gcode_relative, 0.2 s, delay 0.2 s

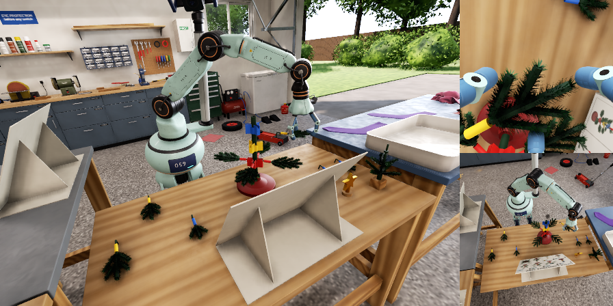R 426 437 212, -1 8 -100, 94 -34 -3, 79, tips 0 -48 146, 41 24 146, -41 24 146. Base. Camera 1039 -180 537, -82 38 -43, 45 89 -8

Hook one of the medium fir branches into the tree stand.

G91 G1 X8.8 Y-30.5 Z12.0 A0.8 B-1.2 C5.8 S64.2
